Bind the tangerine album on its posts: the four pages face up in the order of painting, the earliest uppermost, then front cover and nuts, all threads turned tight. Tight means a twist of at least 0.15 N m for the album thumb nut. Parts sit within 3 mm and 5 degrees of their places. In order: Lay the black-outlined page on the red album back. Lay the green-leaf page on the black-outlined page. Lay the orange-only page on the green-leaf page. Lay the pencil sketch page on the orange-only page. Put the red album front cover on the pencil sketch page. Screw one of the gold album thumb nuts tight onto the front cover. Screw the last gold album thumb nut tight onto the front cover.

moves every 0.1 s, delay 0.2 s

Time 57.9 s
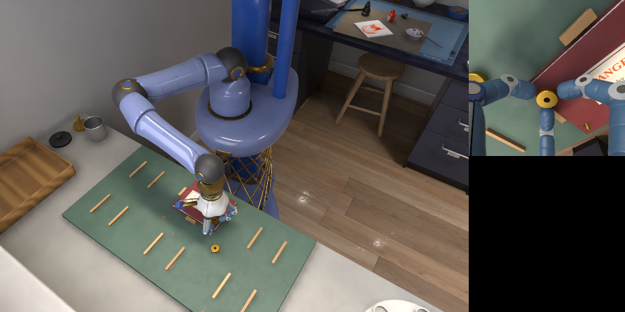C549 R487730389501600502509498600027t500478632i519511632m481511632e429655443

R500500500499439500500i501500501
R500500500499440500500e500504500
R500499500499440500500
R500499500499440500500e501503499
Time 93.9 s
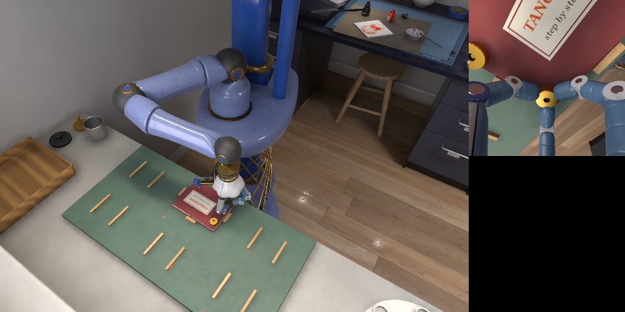C549 R498731406501600503556497583018t500483632i515508632m486508632e428659444

R500500500501559501500
R500500500500555500500t500505498i493496496m506495496e499500501
R499499500500538500500t500502499i497499499m502498499
Rt500499500i501500500m500501500
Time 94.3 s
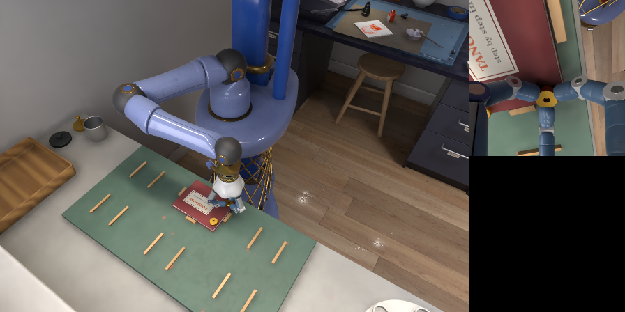C549 R498731405500600503599499510018t500483632i515508632m486508632e428659444

R500500500500483500500i501500500m499501500e500501500
R500500501500455500500t500498499i502500499m499501499e500502500
R500500501499441500500t500497499i502501499m498501499
R500499501499439499500t500497500e500500501
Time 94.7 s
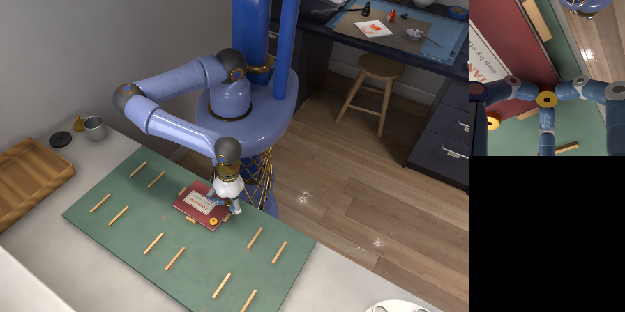C549 R498731405501600503600499506022t500481632i516509632m484509632e428659444

R500499500500440500500m499501500e498502501
R500500500500440500500
R500500500499440500500e499500501
R500500500499440500500i501501501m499501501e500502500
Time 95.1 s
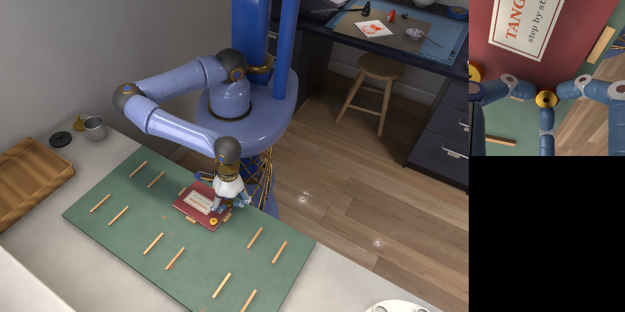C549 R498731405501600503558497581026t500478632i518510631m482510632e428659444

R500500500499440500500t500500501
R500500500500440500500m498501501e501500499
R500499501500440499500
R500500500499440499500m499500500e500501501
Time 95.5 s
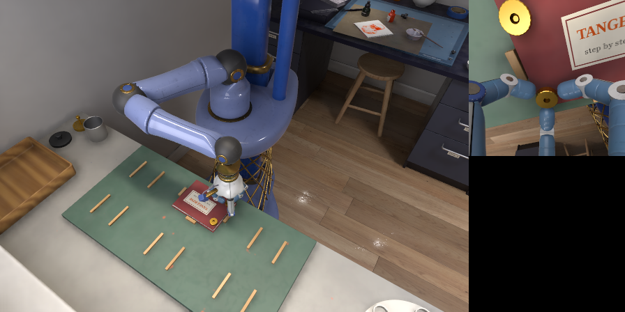C549 R498731405500600503473498596027t500478632i519511632m482511632e428659444

R500500500499440500500e500502500
R500500500499440500500
R500500500500441500500e499500500
R500500500500440500500e498502501
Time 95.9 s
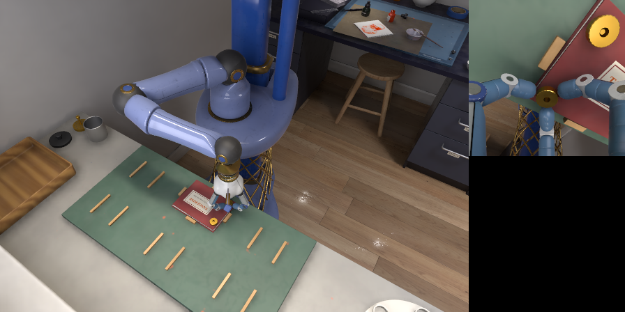C549 R498731405500600502405500530028t500478633i519511632m481511633e428659444

R500500500500439499500t500499500e499501501
R500500500499439499500e500500501
R500499500499440500500e500500500
R500499500499441500500
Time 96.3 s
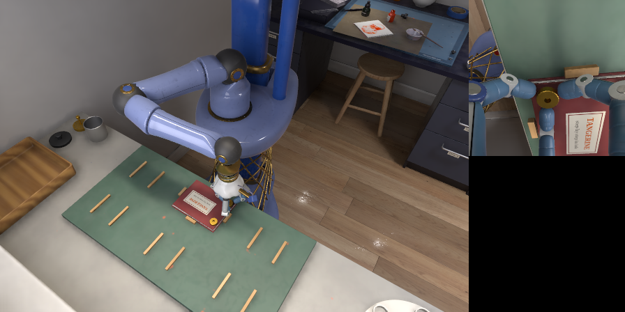C549 R498731406501600503411502454028t500478633i519511632m481511633e428659444

R500500500500440500500e501500499
R500500500500440500500t500503500i498499500m502499500e501502499
R500500500500440500500t500505500i496498500m504498500e501502499
R500499500500444500500t500505500m504498500
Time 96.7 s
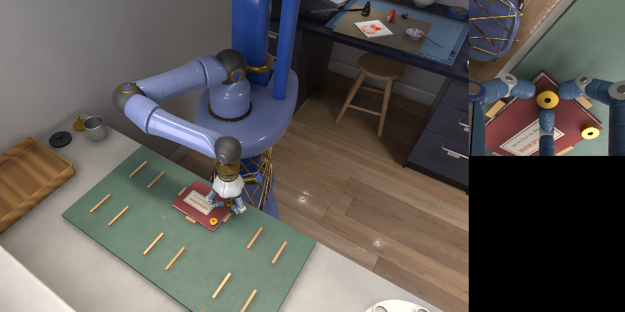C549 R498731406501600503490503401028t500478633i519511632m481511632e428659444

R500500500500464500500t500504500i496498500m504498500
Rt500501500i501500500m500500499
Rt500501498i497497498m504498497
Rt500504497i493495495m508496495
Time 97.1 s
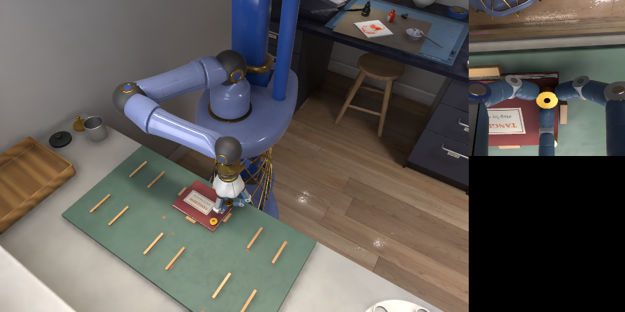C549 R498731406500600503543502410021t500482633i516510633m483509633e428658444

R500500500500504500500t500507495i489493493m511494493
R500499500500524500500
R500499501500546500500i491495494e498500502
R500499501500557500500
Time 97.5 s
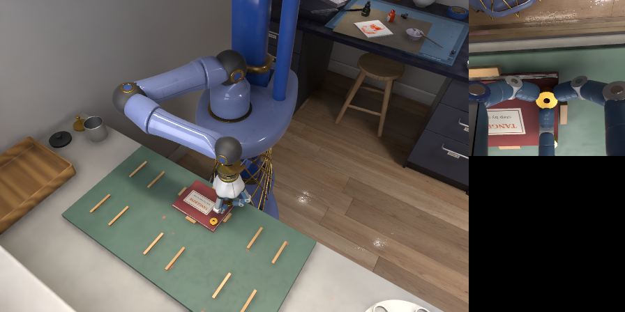C549 R498731405500600503529503404018t500483632i515508632m485509632e428658444

R500499500500559500500e499500501
R500500500501560500500i490496494
R500500500501560500500e500500500
R500499500500560500500
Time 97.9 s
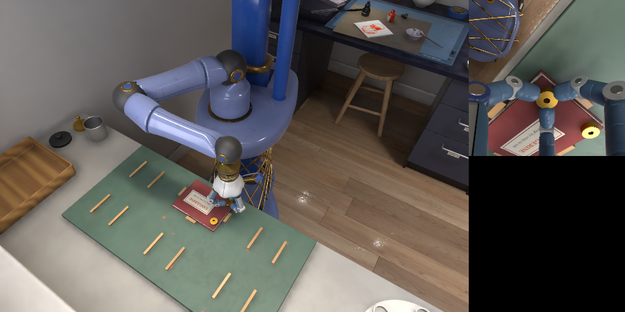C549 R498731406501600503447503415018t500483631i515508632m485509631e428657444

R500499500500560500500e501498500
R500499500500560500500e499500501
R500500500501560500500
R500500500501560500500e500498500
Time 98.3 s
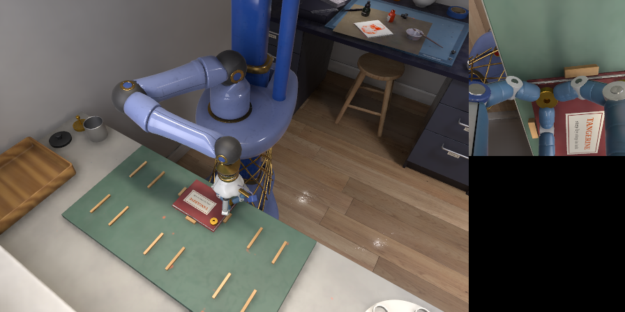C549 R498731406501600503403501476018t500483631i515508632m485508631e428657444

R500499500501560501500e502499498
R500499500500559501500
R500499500500560500500e501497500
R500500500501560500500e501500499
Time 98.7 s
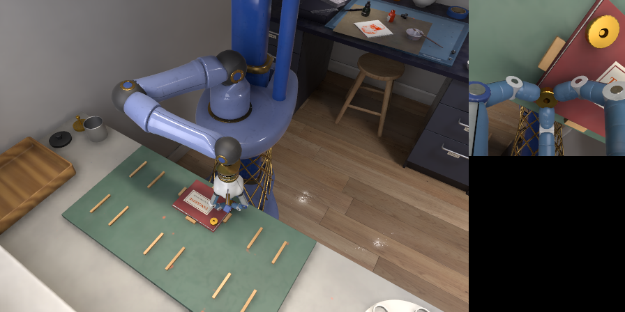C549 R498731405501600503420499560018t500483631i515508632m485508631e428656444

R500500500501560500500e501500499
R500500500500559500500e501497500
R500499500500559500500e501498500
R500499500501560500500
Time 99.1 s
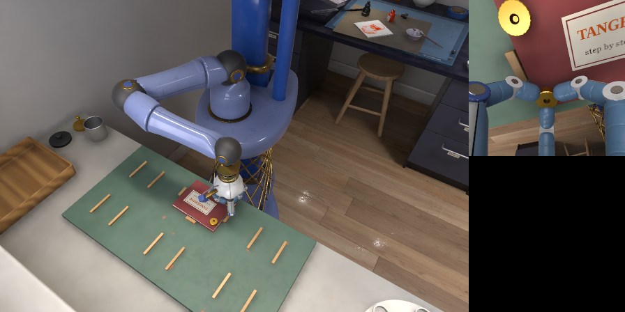C549 R498731405501600503495497600018t500483631i515508632m485508631e428656444

R499499500501559500500e499498501
R499499501501559500500
R500500501501560500500e500498500
R500500500501560501500e502499498
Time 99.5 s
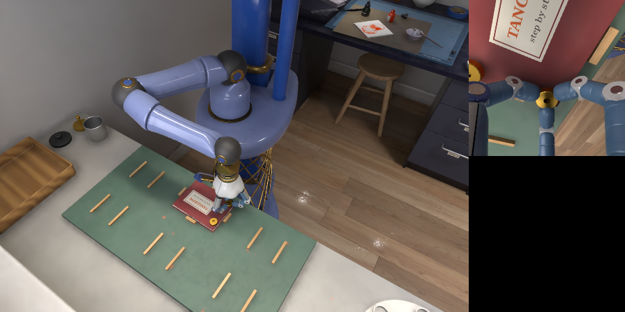C549 R498731405501600502573498568018t500483631i515508632m485508632e428654444

R500499500501556500500t500504498i493496495m507496496
R500499500500539500500t500501500i497499499m502498499e501498500
R500499500500515500500t500499500i500501500m499500500
R500499500500483500500i501501500m499501500
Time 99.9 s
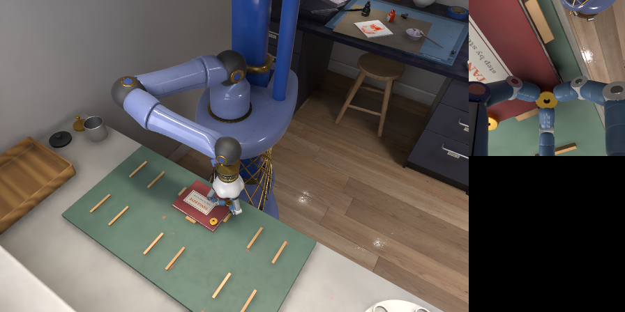C549 R498731405501600503600499492018t500483632i515508632m485509632e428653444

R500500500500458500500t500498499i501501499m499501499e499502500
R500500500499446500500t500498499i502501499m499501499e498505501
R500500500499444500500t500497500m498501500
R500500500500443500500t500498500i502500500e499503500
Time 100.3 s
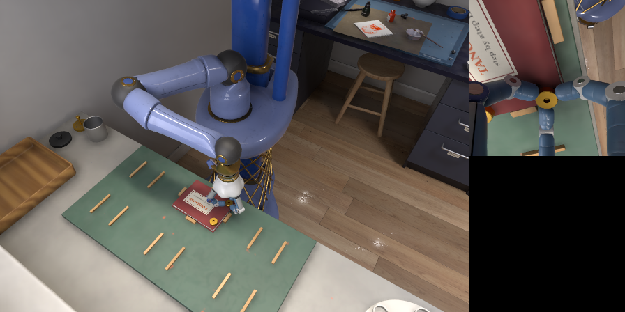C549 R498731405501600503597499524023t500481631i516510632m483509632e428653444

R500500500500443500500i502501501
R500499500499443500500t500499501m499501501e500503500
R500499501499443500500
R500500501500443500500e498504501
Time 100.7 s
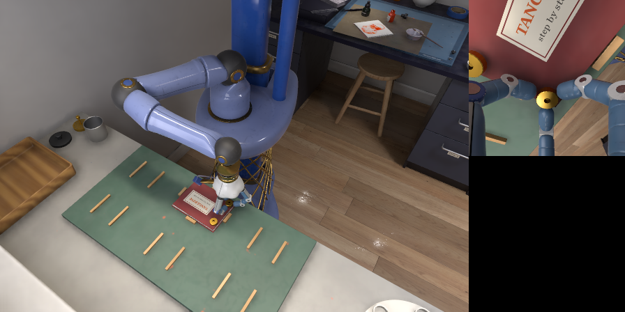C549 R498731405500600503537497593027t500478631i519511632m481510632e428655444

R500500500500443500500
R500500500499444499500e498504502
R500500500499444499500e498504502
R500500500499443500500e500503500
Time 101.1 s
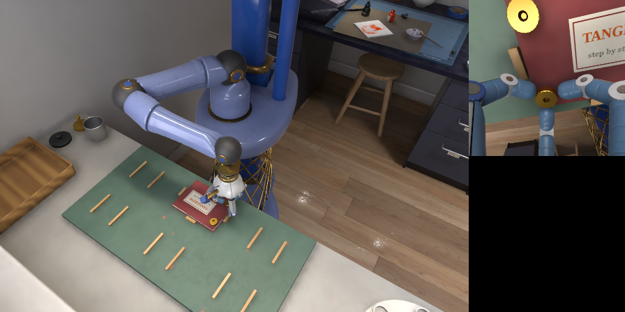C549 R498731405501600503456498590028t500478632i519511632m481511633e428656444

R500500500499443500500e500503500
R500500500500443500500
R499500500500443500500e501501499
R500500500499443500500
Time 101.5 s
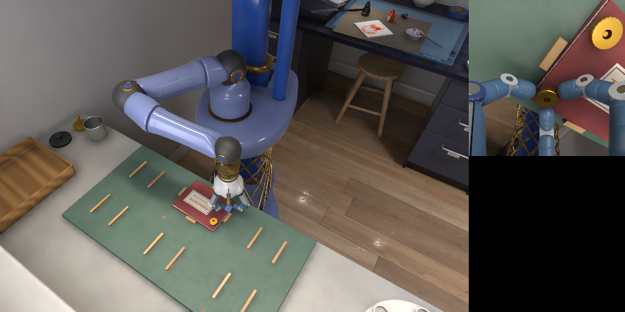C549 R498731406501600503404500528028t500478632i519511632m481511633e428656444

R500499500499443499500e500502501
R500499500500444500500e499504500
R500500500500444500500
R500500500499444500500e500502500
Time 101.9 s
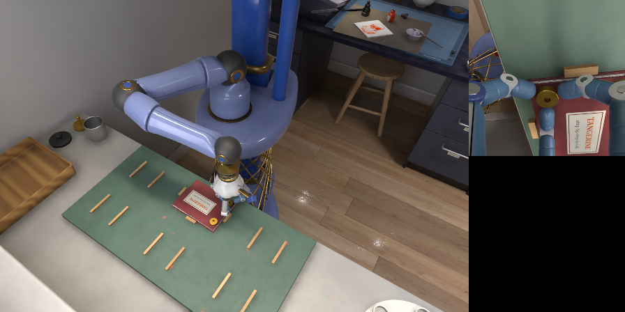C549 R498731406501600503410502457028t500478632i519511632m481511633e428657444

R500500500499443499500
R500500500500443499500e499503501
R500500500500443500500e501502499
R500500500499444500500e500502500
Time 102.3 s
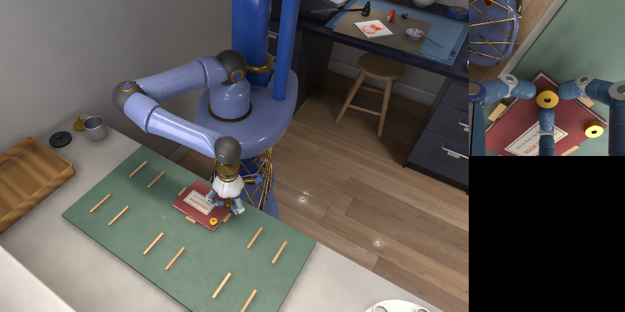C549 R498731405501600502471503404028t500478632i519511632m481511633e428657445

R500499500499448500500e500501500
R500499500500467500500
R500500500500488500500
hold
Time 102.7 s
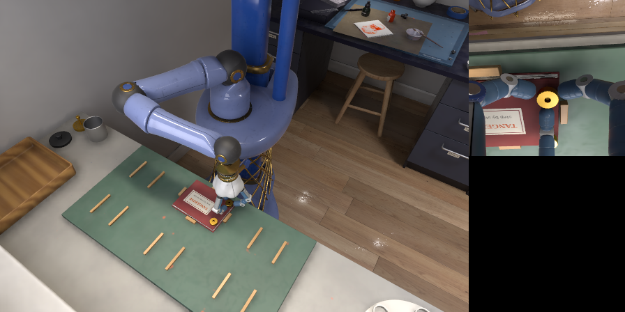C549 R498731406501600502546502411028t500478632i519511632m481511633e428658445

R500500500500500500500
hold
Rt500503500i498499500m503499500
R500500500500502500500t500509500i493496500m507496500
R500500500500505501500t500502500i499499500m502499499
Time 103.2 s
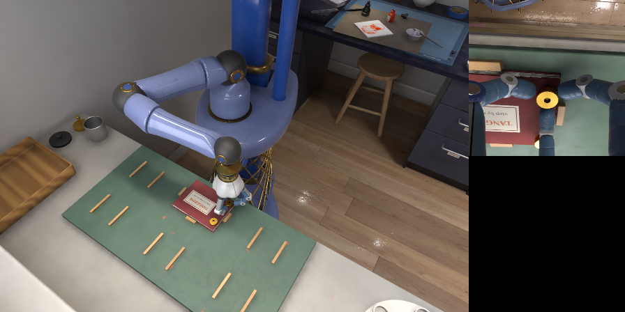C549 R498731405501600503550502414027t500478632i519511632m481511633e428658445

R501500500500510501500t500505497i493495495m508495495
R501501500500517500500t500509493i487492489m513492489e501502499
R500501500500534500500t500513491i482490486m518489486
R500499501500551500500i484492488m516490487e499501501
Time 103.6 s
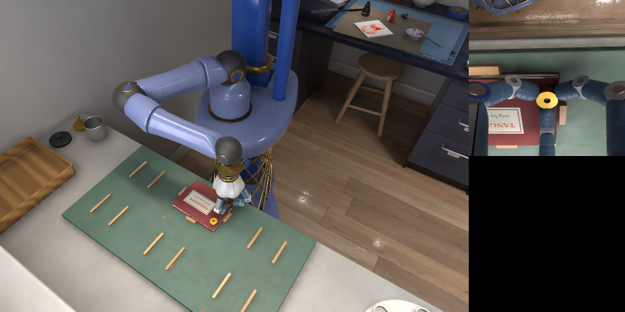C549 R498731405500600503541502409019t500482632i516508631m485509632e428658444

R500499500500559500500i484492489m515491488
R500499500500561500500e500500500
R500499500500561500500
R500499501500562500500m515490489e499501501
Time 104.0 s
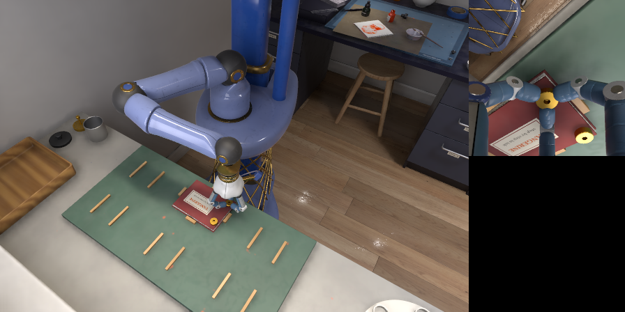C549 R498731405500600503459502409017t500484631i515508630m486509631e428658444

R500500501500561500500
R500500500500561500500e500500500
R500499500501561500500
R500499500501560500500e500498500
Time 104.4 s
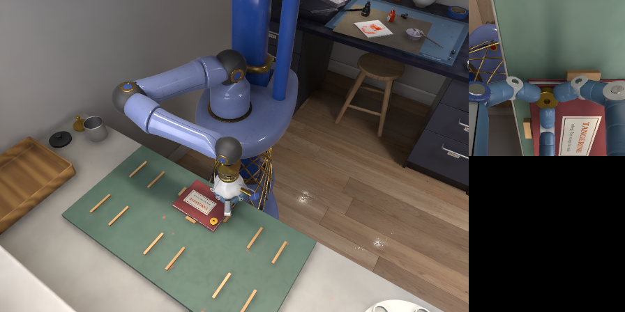C549 R498731405500600502406501466017t500484631i515508630m486508631e428658444

R500499500500561500500e499501501
R500499500500561500500
R500499500500561500500e499498501
R500500500500561501500
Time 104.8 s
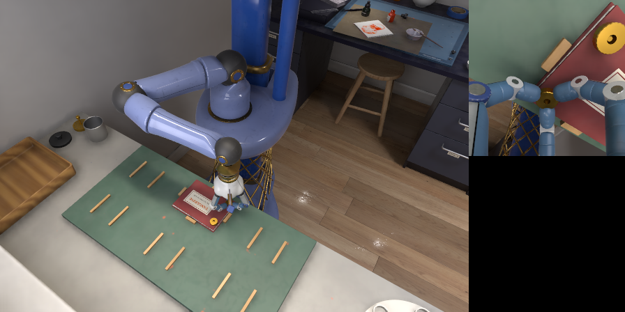C549 R498731405501600503415499552017t500484631i515508630m486508631e428657444

R500500501501561501500e502499498
R500499501501561500500e499501501
R500499500500561500500
R500499500500560500500e499498501
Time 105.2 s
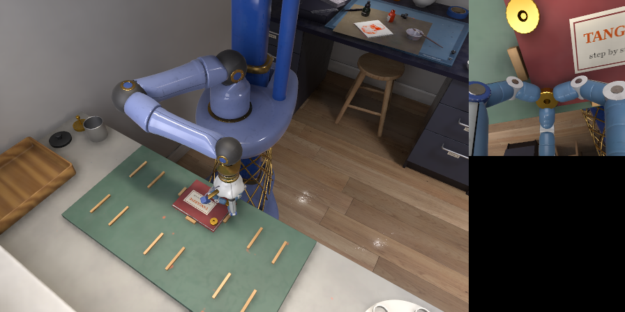C549 R498731406500600503487497599017t500484631i515508630m486508631e428656444

R500499500500551500500
R500499500501540500500e501500499
R500500500501530500500
R500500500500524500500i483494489m514488488
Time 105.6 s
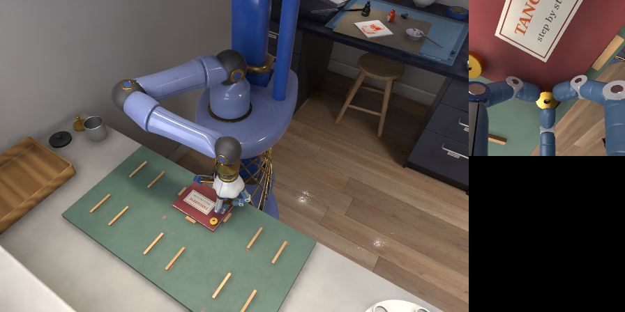C549 R498731406501600502562498578017t500484631i515507630m486509631e428656444

R500499501500521500500e499500501
R500499501500519500500
R500499500500515500500
R500499500500510500500i482496489m512487489
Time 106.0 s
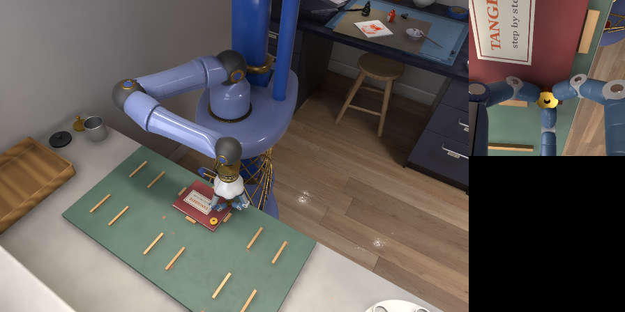C549 R498731405501600502587498550017t500484631i516506631m487510631e428656444

R500500501500508500500
R500500500500500500500
Ri481497488m512485488
hold
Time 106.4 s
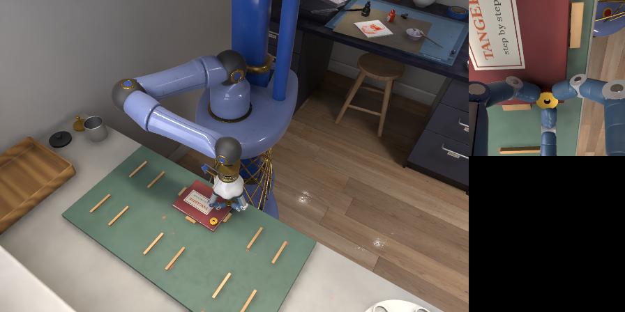C549 R498731405500600502591499542017t500483631i516506631m487510631e428655444

hold
hold
R500498501t500511493i485494490m513490490
Rt500505497i492498496m506494496
Rt500499500i499500500m501500500
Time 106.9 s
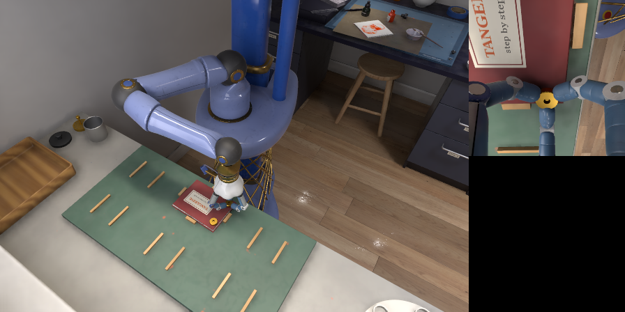C549 R498731405500600502590499543017t500483631i515508631m486509631e428655444

R500499500i500501500m499500500
R500499500t500499499i501501499m499500499
Rt500498499i501501499m498500499
Rt500496499i503502499m497501499
Rt500493501i506505501m493503500
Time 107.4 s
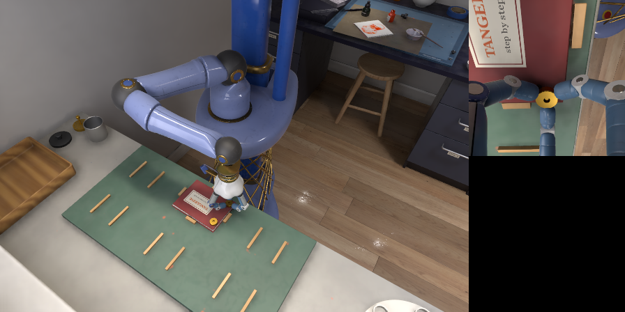C549 R498731405500600502590499543022t500481631i517508631m484510632e428655444

Ri505504501
Rm496502501
Rt500499501i501501501
R500492500
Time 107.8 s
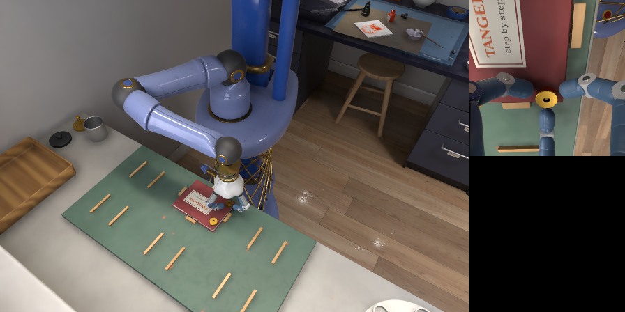C549 R498731405500600502590499543034t500474632i522512632m478513632e428655444

R499480499i501501501
R494471495496501501500t500494500i505503500m495503500
R487468488491502501500t500491505i510506507m490506507
R481472483487504502500t500486511i511506511m486508513e490483520
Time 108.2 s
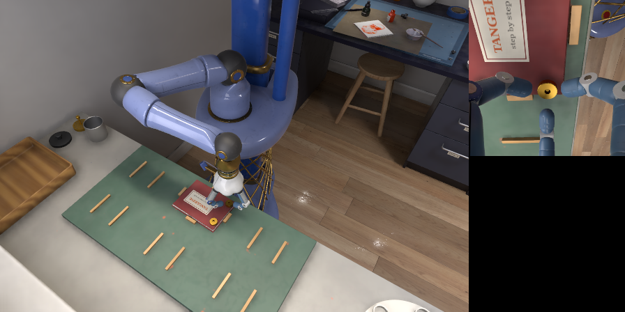C549 R498725405500600502590499543036t500474633i523513632m478513632e428652445

R477477479484505503500t500482513i515509512m488507511e488489522
R475481477482505503500t500481509i516509508m484509508e489492523
R474482477482505503500t500485503i515509504m486508503e490494524
R475481477481505503500e491496523
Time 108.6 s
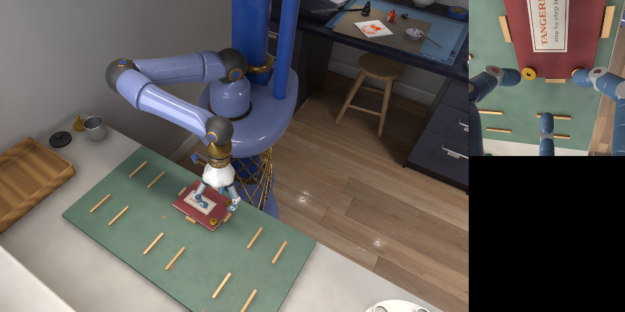C549 R488714395496598478593512535077t500452646i540523645m461523645e424644455

R475481477481505503500t500496499e492498522
R475482478481505503500t500497500e493500520
R475482477481505503500e494502518
R475482477481506503500e494505516
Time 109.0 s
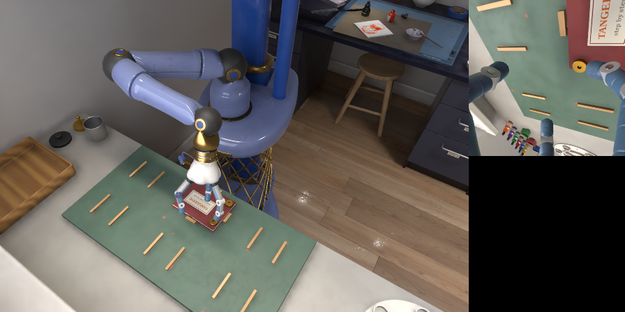C549 R477706384490588454594523524098t500444646i550529647m451529646e420643464

R476482477481506503500e494508514
R476483477481505503500e495510512
R477484478482505503500e495514509
R480487482485504503500
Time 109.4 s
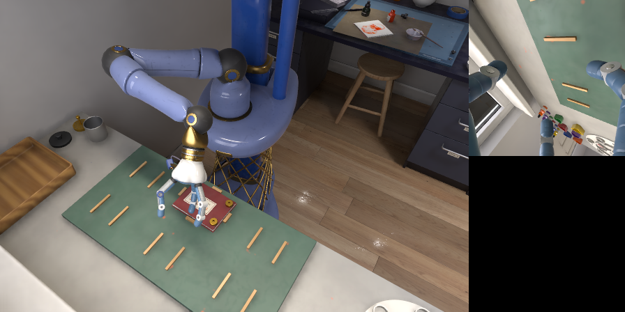C549 R467699375483574435595531510099t500442647i550529647m450529646e418645469

R487491487489503502500
R493495493493502501500
R497498498
hold
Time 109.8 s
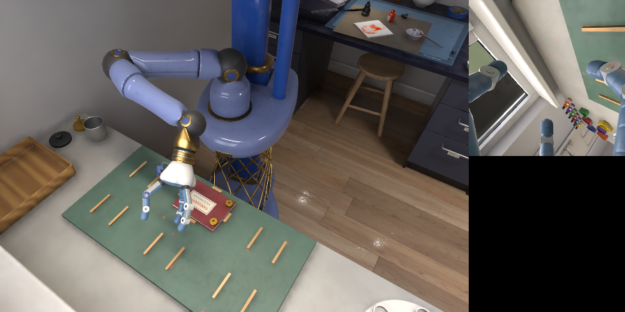C549 R460693367477560424594535499099t500442647i550529647m450529646e417649472

R500500500
hold
hold
hold
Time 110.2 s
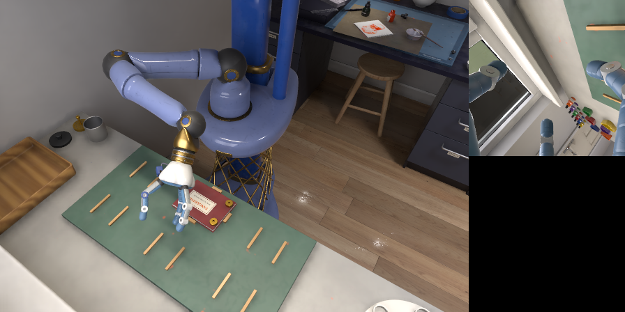C549 R460693367477559423594535498099t500442647i550529647m450529646e416650472

hold
hold
hold
hold
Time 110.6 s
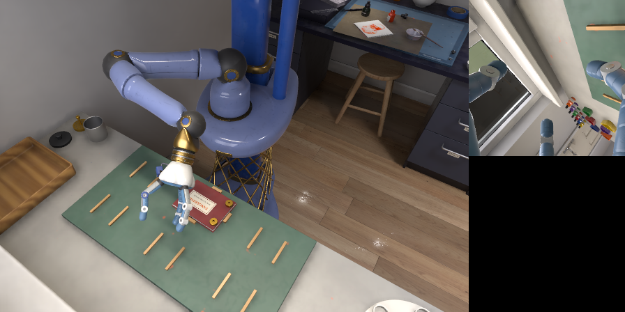C549 R460693367477559423594535498099t500442647i550529647m450529646e416650472

done
